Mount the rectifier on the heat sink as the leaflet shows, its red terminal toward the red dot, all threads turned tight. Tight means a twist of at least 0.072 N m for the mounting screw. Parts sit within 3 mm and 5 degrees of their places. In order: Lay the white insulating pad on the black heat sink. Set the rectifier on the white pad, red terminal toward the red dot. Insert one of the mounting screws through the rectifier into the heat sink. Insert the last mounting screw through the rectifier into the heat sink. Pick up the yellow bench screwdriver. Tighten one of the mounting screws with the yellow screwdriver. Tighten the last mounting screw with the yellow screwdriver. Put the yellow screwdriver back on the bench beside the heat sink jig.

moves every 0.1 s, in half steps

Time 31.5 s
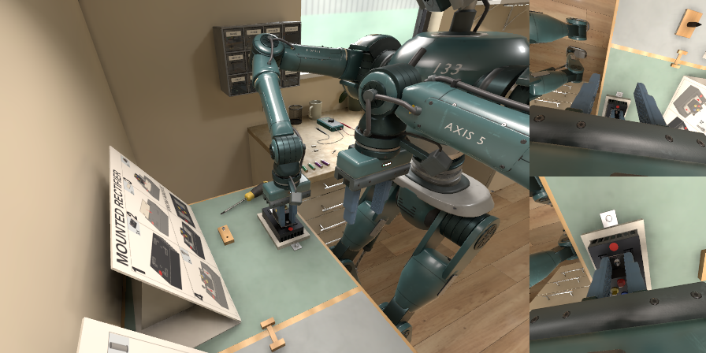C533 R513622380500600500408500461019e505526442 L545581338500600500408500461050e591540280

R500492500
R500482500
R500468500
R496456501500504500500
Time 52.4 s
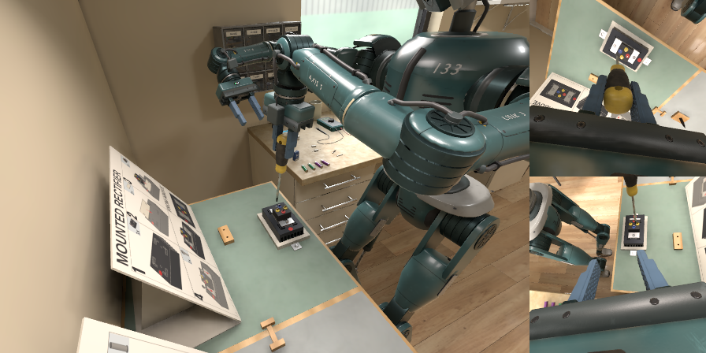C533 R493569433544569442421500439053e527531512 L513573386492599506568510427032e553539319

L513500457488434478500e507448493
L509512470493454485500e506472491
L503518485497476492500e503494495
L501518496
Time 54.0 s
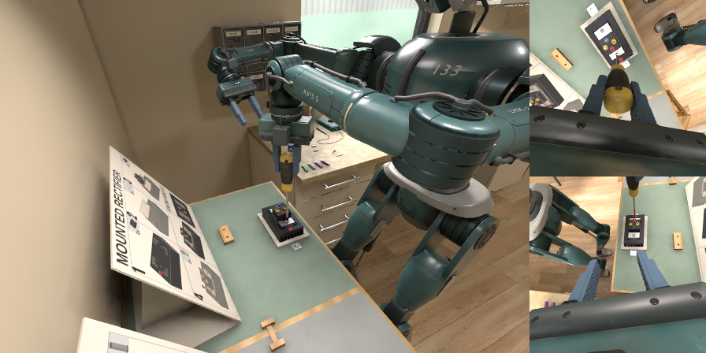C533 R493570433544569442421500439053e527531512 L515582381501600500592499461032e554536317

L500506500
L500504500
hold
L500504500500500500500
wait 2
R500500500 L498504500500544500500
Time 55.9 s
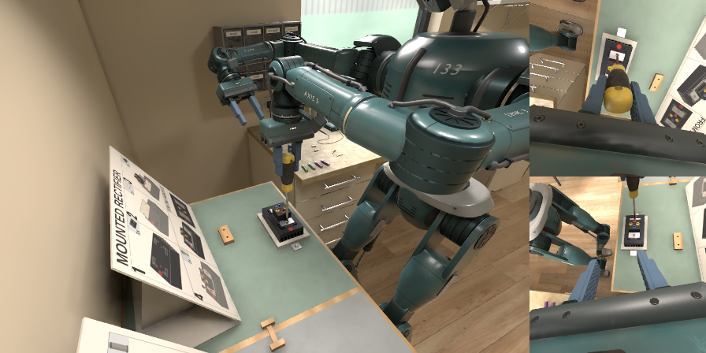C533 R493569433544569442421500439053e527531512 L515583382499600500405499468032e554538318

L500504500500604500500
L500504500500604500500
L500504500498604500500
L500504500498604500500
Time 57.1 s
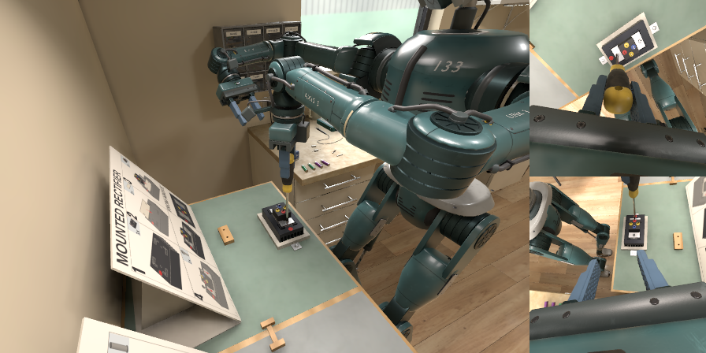C533 R493570433544569442421500439053e527530512 L515583381500600501542499591032e554539317

L500504500500520500500
hold
hold
L500496500500490500500
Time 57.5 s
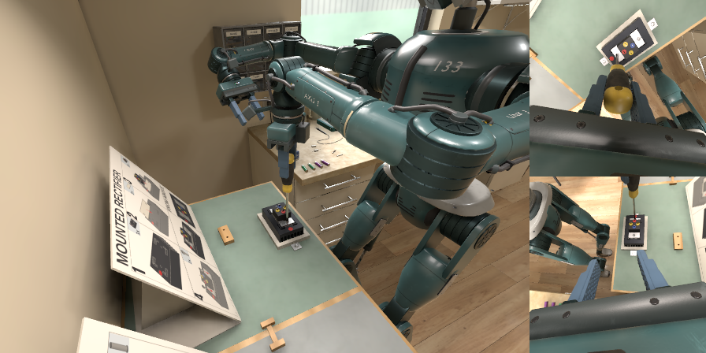C533 R493569433544569442421500439053e527530512 L515583381500600501545499589032e554539317

L500490500500476500500
L500490502500442500500
L500494502500410500500
L500498502500396500500
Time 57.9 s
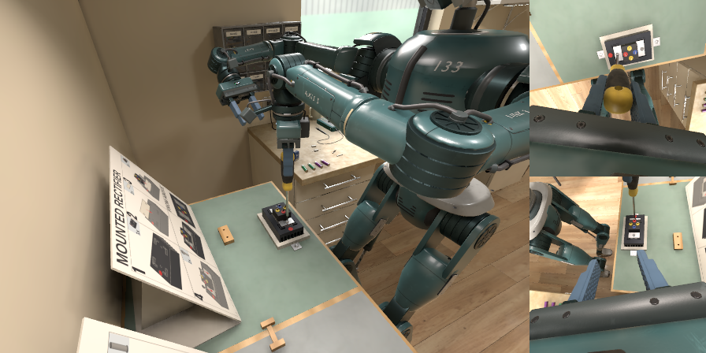C533 R493569433544569442421500439053e527530512 L515582381500600501494499600032e554539317

L500498500500392500500e502494498
L500500500500392500500
L498500500500390500500
L498500502500392500500
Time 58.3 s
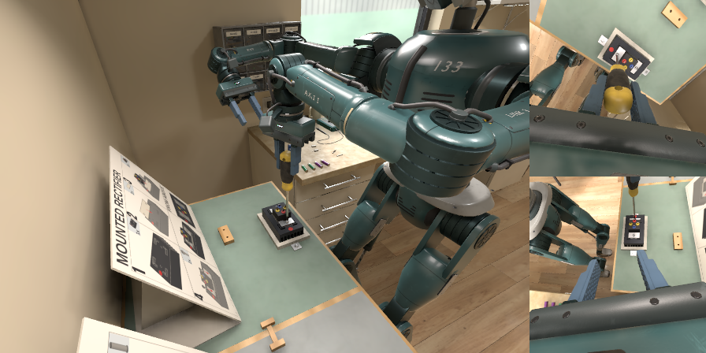C533 R493569433544569442421500439053e527530512 L515582381500600501422499563032e554539317

L498498500500392500500
L500498500500392500500e500496500
L500500500500392500500
L500500500498390500500
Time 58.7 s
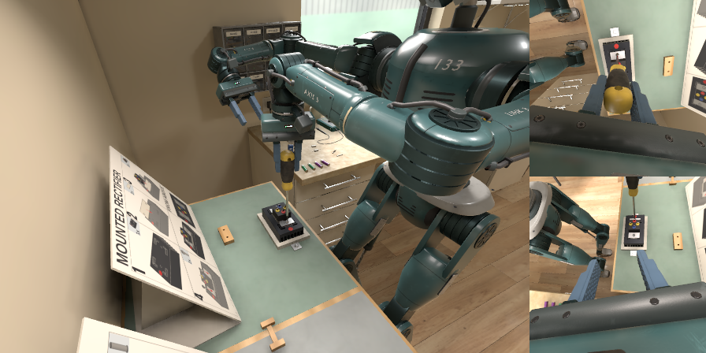C533 R493569433544569442421500439053e527530512 L515582382500600500401500485032e554538318

L498500500500390500500
Re500502500 L498500498500392500500e500496500
L500500498500392500500
L500498498500390502500
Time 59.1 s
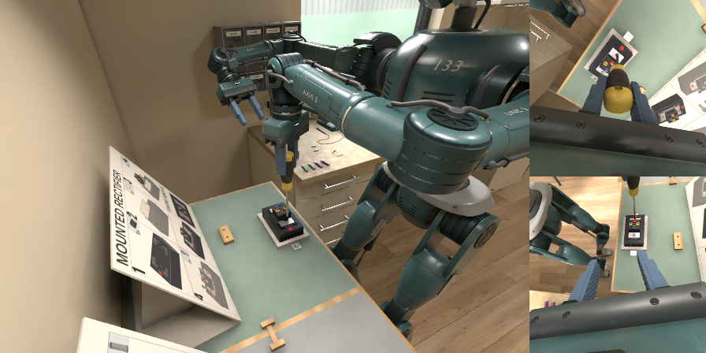C533 R493570433544569443421500439053e527530512 L514581381500600499445499417032e553538318

L500500500500390500500
L500500498500392500500e502498498
L500500500500392500500
L500498500500392500500
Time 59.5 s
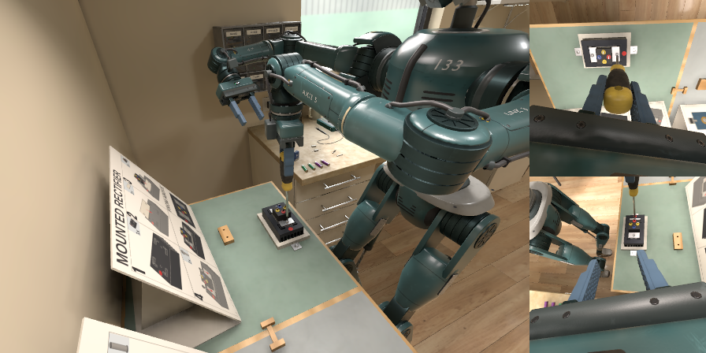C533 R493569433544569442421500439053e527530512 L514582381501600499524499403032e553538318

L502500500500392500500e502498498
L500500498500392502500
L500500498500396502500
L502506500500420500500
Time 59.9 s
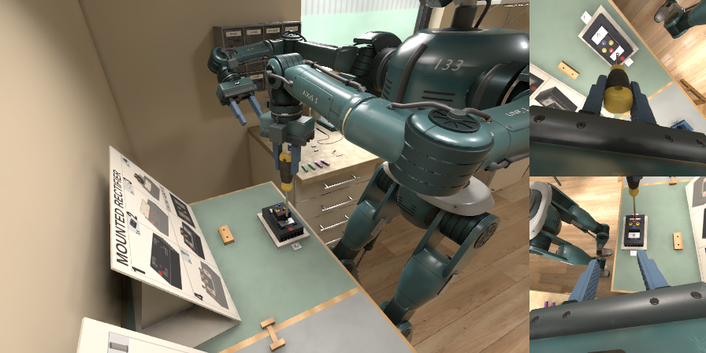C533 R493570433544569442421500439053e527530512 L514582381501600500586499449032e553539318

L502512500500458500500
L500510500500520500500
L500506500500576500500e498496500
L498504500500602500500
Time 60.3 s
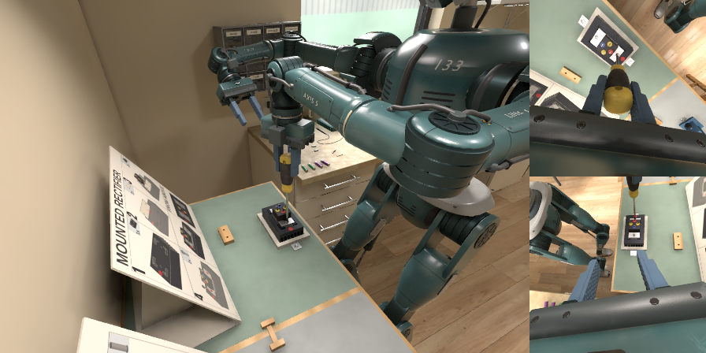C533 R493570433544569442421500439053e527530512 L515583381501600500570500428032e554539317

L498504500500606498500
L498504502498606500500
L500504502498606500500
L500504500500606500500
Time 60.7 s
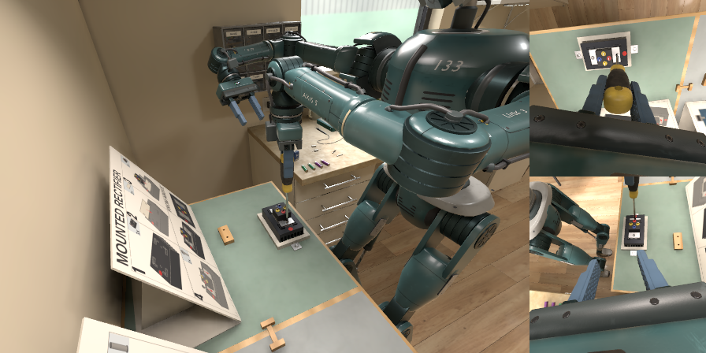C533 R493569433544569442421500439053e527530512 L514583381500600499497499400032e553539318

L500504500500606500500e500498498
L500504500500608500500
L500504500498606500500
L500504500498606500500
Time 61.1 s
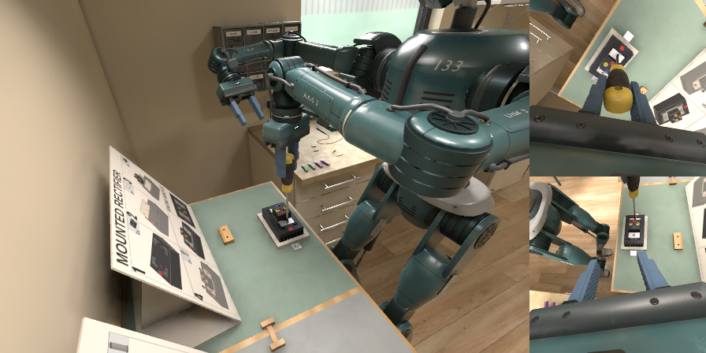C533 R493569433544569442421500439053e527530512 L515583381500600500434500425032e553539318

L500504500498608500500e498498500
L500504500500606500500
L500504500500606500500
L500504500498608500500
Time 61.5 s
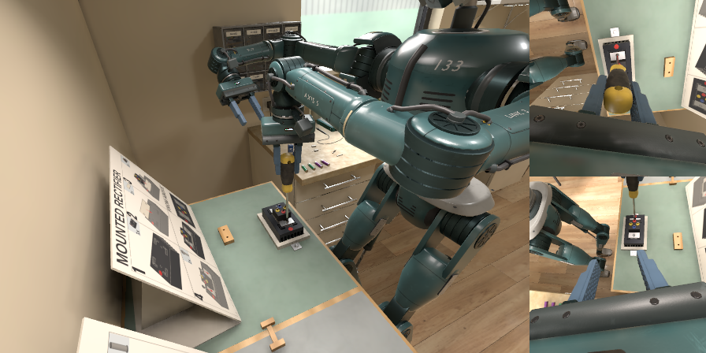C533 R493569433544569442421500439053e527530512 L515583381499600500400500495032e554539317

L500504500498608500500e500496498
L500504500500606500500
L500504500500606500500
L500504500500606500500
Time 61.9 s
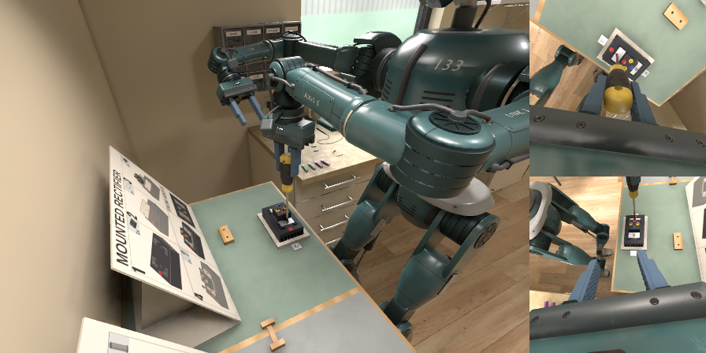C533 R493569433544569442421500439053e527530512 L515583381500600501435499576032e554539317

L500504500500606500500
L500504500500608500500e500498498
L500504500500608500500
L500504498500606500500
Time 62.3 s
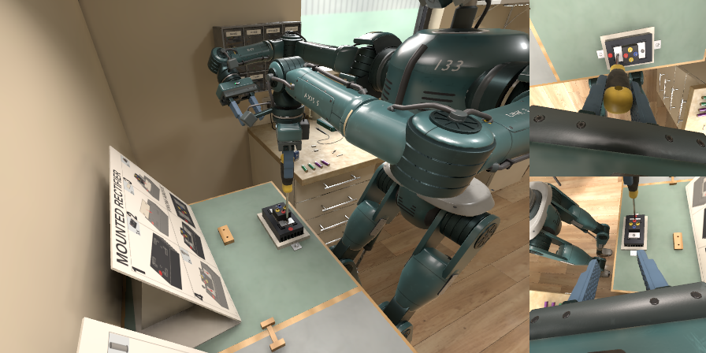C533 R493570433544569442421500439053e527530512 L515583381500600501499499600032e554539317

L500504498500598500500
L500504500500562500500
L500504500
hold
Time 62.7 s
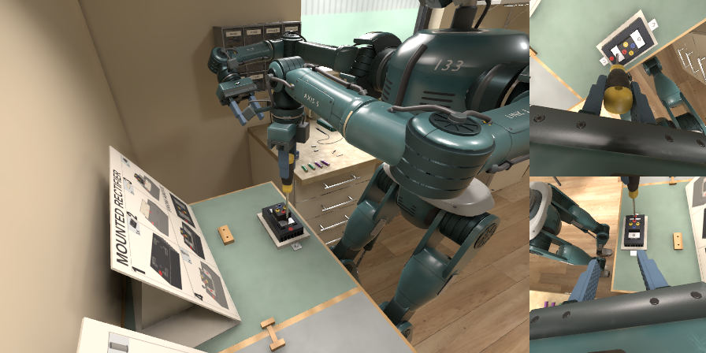C533 R493569433544569442421500439053e527530512 L515583381500600501544499590032e554539317

L500504500500502500500
hold
L500496500500494500500
L500490500500480500500
L500490500500444500500e502490498
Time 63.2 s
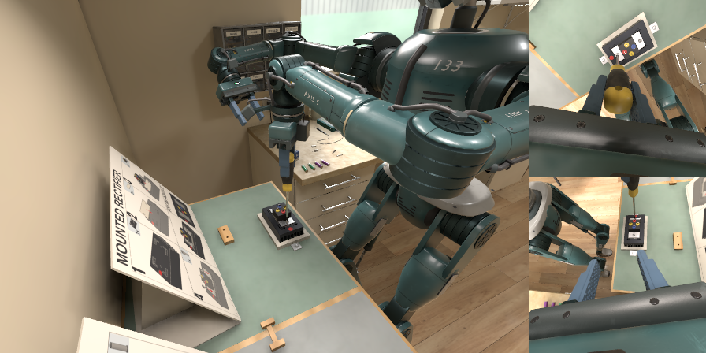C533 R493570433544569442421500439053e527530512 L515582381500600501532499595032e554539317

L500496502500410500500e502492498
L500498502500394502500
L500500502500392500500
L500500500500392500500
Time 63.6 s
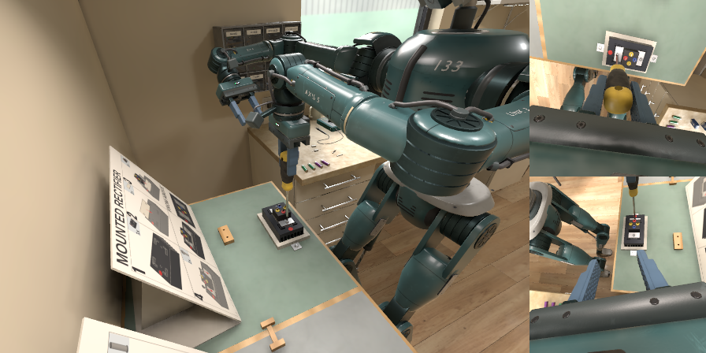C533 R493569433544569442421500439053e527530512 L515582381500600501455499589032e554538317

L498500500500392500500e502494498
L498498500500392500500
L500500500500390500500
L500502500500390500500
